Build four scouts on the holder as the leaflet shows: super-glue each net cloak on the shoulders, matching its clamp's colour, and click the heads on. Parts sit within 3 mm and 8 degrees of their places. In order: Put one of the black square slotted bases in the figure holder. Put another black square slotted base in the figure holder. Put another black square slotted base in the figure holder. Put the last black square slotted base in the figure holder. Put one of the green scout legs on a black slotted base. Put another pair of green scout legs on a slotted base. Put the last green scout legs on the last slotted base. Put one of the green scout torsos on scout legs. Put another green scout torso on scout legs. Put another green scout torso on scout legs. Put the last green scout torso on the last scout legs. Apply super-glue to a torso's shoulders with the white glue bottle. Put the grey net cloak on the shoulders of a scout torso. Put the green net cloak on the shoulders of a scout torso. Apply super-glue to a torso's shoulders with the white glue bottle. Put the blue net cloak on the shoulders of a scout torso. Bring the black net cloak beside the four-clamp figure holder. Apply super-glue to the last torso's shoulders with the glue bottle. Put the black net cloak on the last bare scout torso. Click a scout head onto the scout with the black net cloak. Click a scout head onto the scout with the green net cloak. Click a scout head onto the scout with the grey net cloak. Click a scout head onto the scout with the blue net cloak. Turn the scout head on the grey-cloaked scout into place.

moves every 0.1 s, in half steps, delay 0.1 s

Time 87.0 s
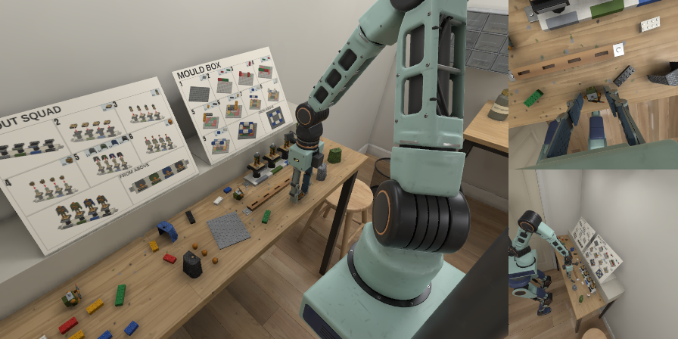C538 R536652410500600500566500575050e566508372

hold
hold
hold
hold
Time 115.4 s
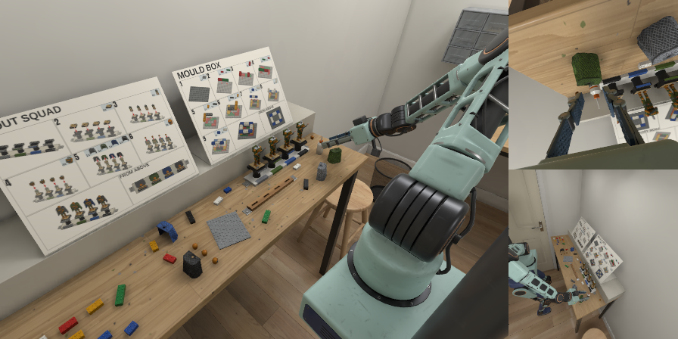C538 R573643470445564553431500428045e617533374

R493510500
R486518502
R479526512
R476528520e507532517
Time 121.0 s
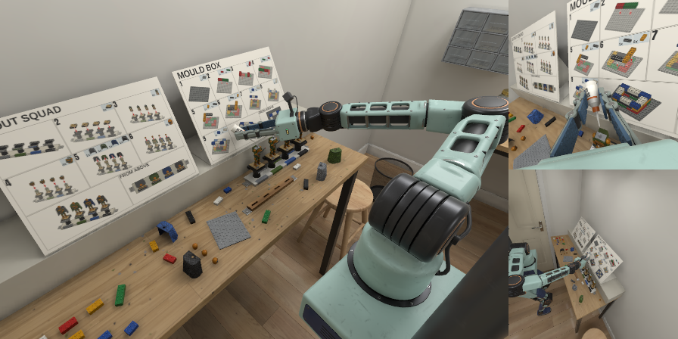C538 R489615439406531517517500598025e627572383

R494520491
R500514497
hold
hold
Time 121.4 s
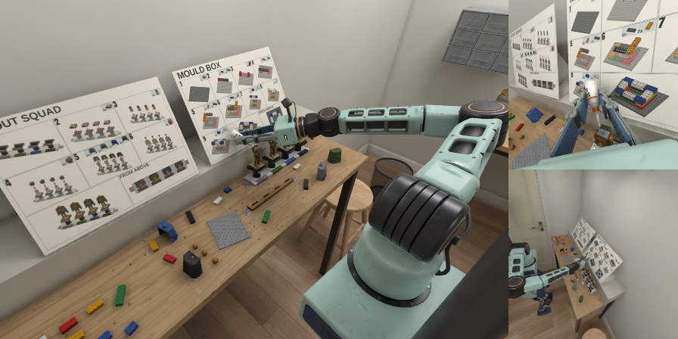C538 R488619438406531517517500598025e627575383

R498492503
R497488508
R505492513
R513496516
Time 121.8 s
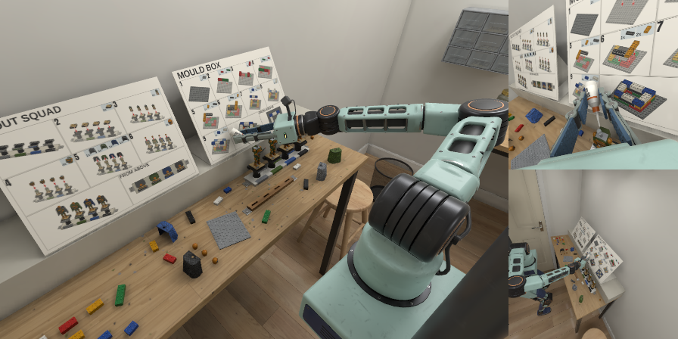C538 R488618439406531516517500598025e626574383

R515500510
R509504504
R506508499
R504510498
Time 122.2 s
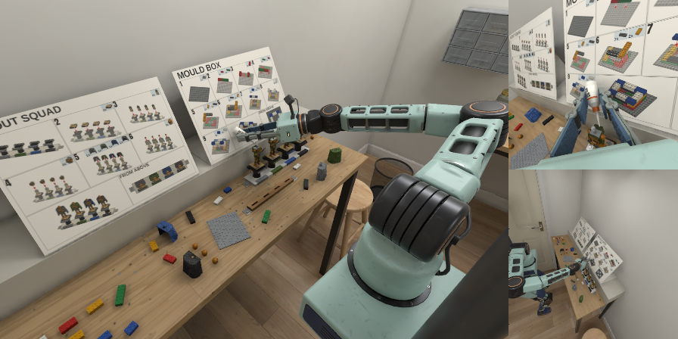C538 R490618441406531516517500598025e627575383

hold
hold
R499494502
R498486506
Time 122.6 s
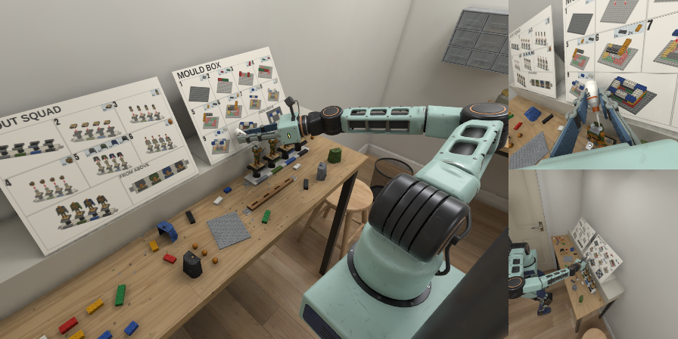C538 R490619440406531517517500598025e627576382

R506484516
R517486524
R529492532
R535498534
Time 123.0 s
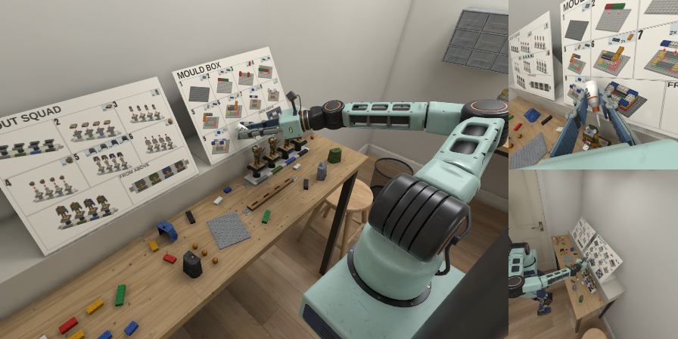C538 R493616444406531516517500599025e627574382

R536500535
R535500534
R526500526
R514502515
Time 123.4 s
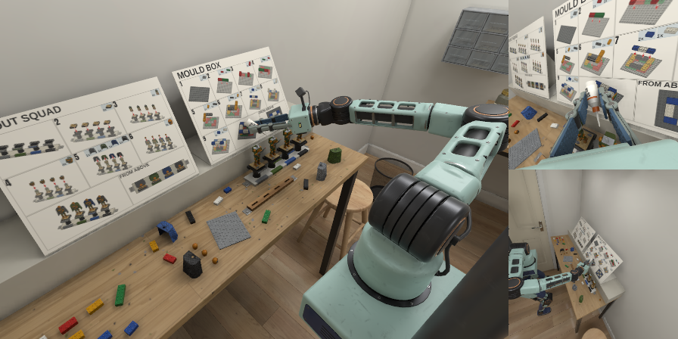C538 R500616452406531516517500599025e628576381

R505500506
hold
hold
hold
R500508497
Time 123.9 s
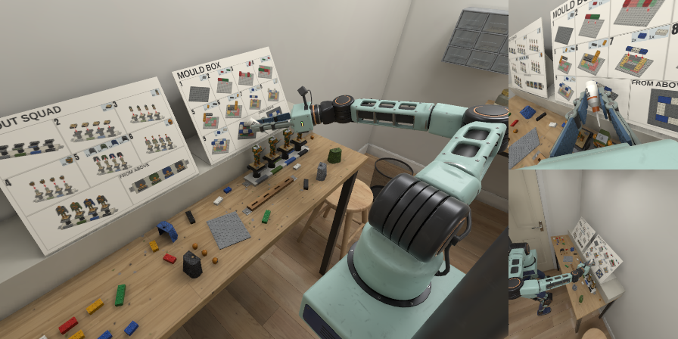C538 R501616453406531516517500598025e628576381

R500516493
R500518493
R502512497
hold
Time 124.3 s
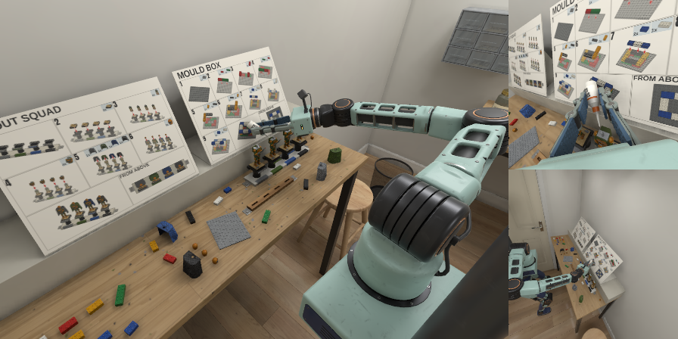C538 R501619452406531517517500598025e629578381

hold
R498494503
R497488508
R504490515
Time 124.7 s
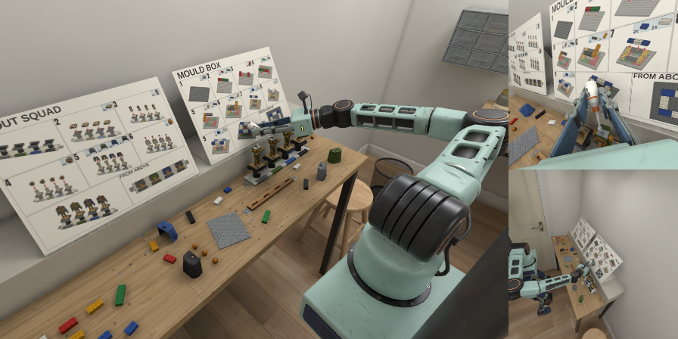C538 R502619452406531516517500598025e629578381

R513496516
R515502510
R510504502
R506508499
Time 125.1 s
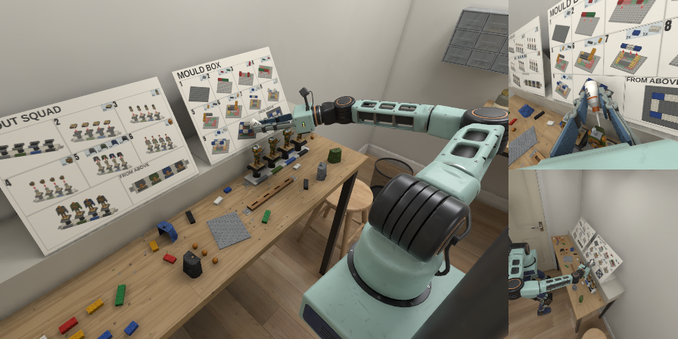C538 R503618455406531516517500599025e628578381

R504510498
hold
R500500500
R496492502
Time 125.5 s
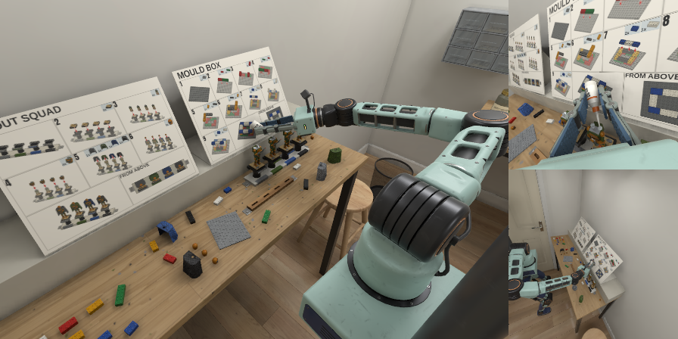C538 R504620455406531516517500598025e629579381

R497484505
R498478506
R499478504
R500486503
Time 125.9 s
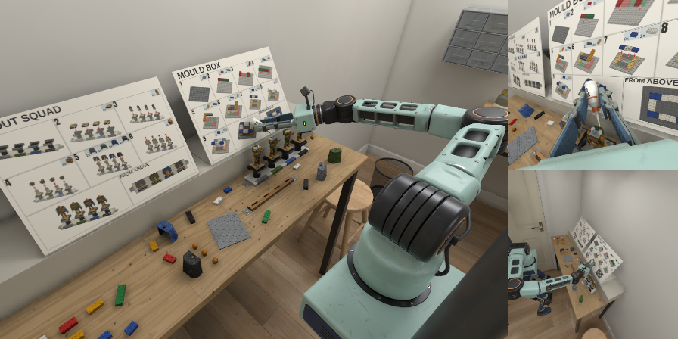C538 R504617455406531516517500598025e628577381

hold
hold
hold
R500486500
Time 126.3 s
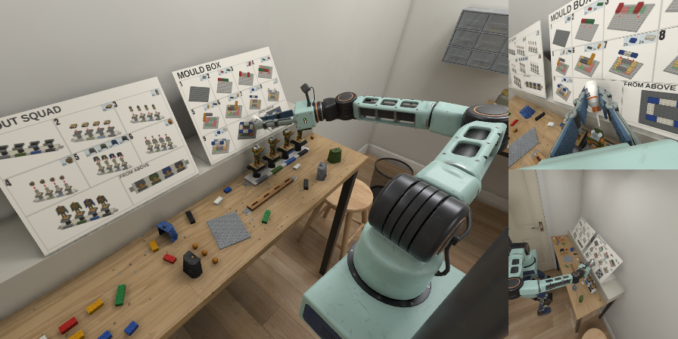C538 R504615456406531516517500598025e628576381

R503474500497500500500
R522480493487506501500
R542494488473514501500
R554504486454522502500
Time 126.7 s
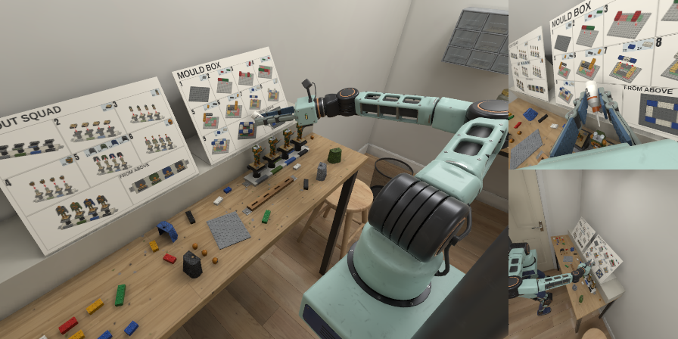C538 R506611455407532517519504598025e629572380

R554510486443528504500
R555514487438532505500
R555514487437534507500
R551514489438534508500
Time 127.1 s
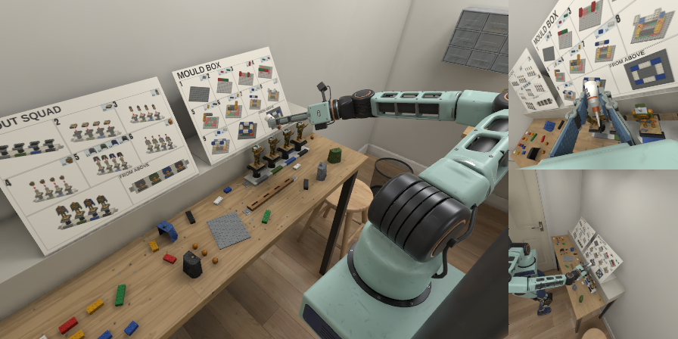C538 R518613452410536523538542583025e634562371

R551514489438536508500
R553516491440536509500
R555518492442538510500
R555518494443538512500
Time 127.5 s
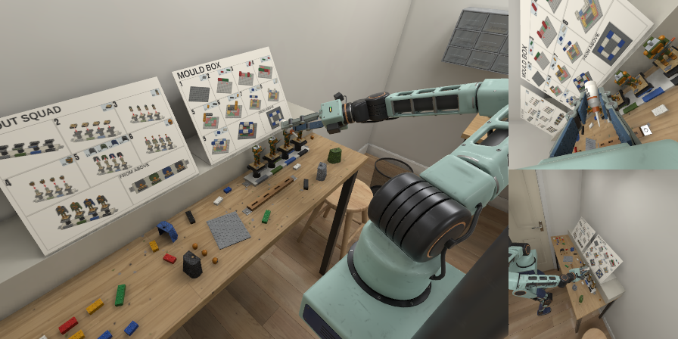C538 R529616450414543529551575542025e635550364

R554518496442540513500
R554520499442542513500
R552520499444542514500
R553522505445542516500
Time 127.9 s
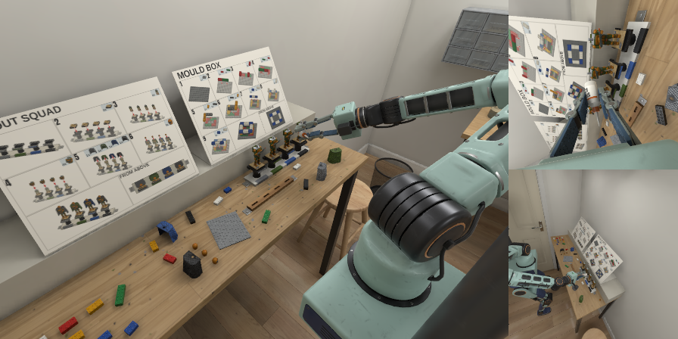C538 R540620449419547535549587497025e633541358

R551524511447542517500
R547526516449544518500
R545528519450546519500
R541528526450548519500
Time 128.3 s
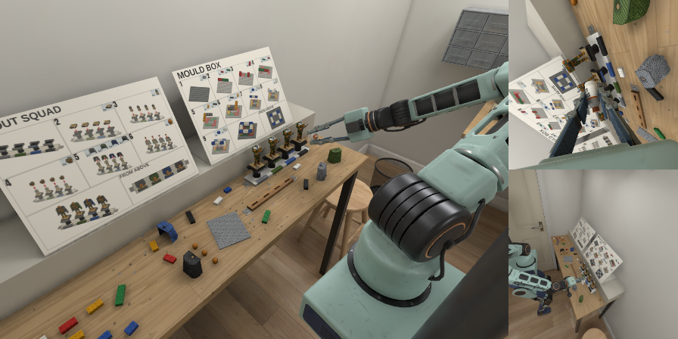C538 R551625450425553539529580448025e629534358

R536528532452548520500
R530530541454550521500
R525530542455550522500
R521530544454550524500
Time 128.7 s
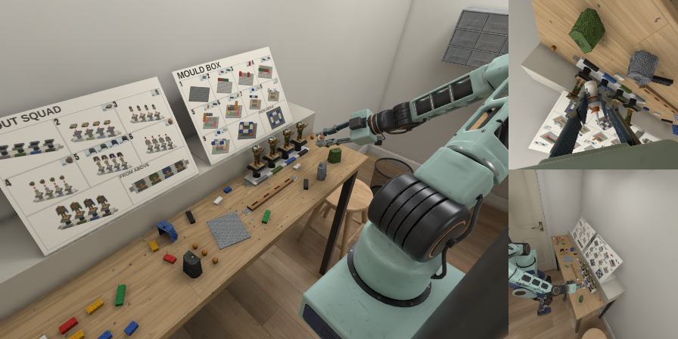C538 R561632457433558546488553416025e625532363

R516528547457550524500
R512530550458552525500
R510532548458552525500
R509532543470540518500
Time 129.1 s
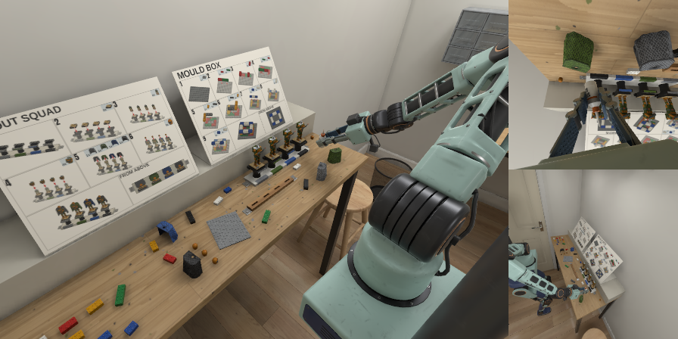C538 R565639468440562551448518416025e618533371

R508534537483524510500
R505536521494512505500
R501534506
R500526500500502500500
